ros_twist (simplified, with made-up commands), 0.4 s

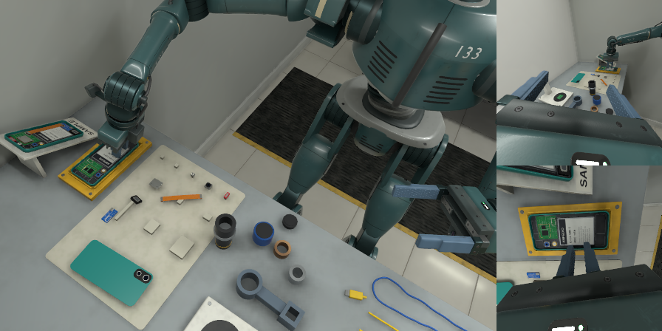R 464 -496 51, 5 -23 -97, -98 -18 -1, 18. L 402 103 277, 49 -87 -7, -83 -44 -36, 110. Base. Camera 808 -13 773, -54 -24 -81, -53 84 11

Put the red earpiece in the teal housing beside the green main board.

right_twist: {linear: {x: -0.028, y: 0.136, z: 0.008}, angular: {x: -0.20, y: -0.06, z: 0.67}}
right_gripper: {position: 0.018}
left_twist: {linear: {x: 0.000, y: 0.000, z: 0.000}, angular: {x: 0.00, y: 0.00, z: 0.00}}
left_gripper: {position: 0.110}
cmd_vel: {linear: {x: 0.000, y: 0.000}, angular: {z: 0.000}}
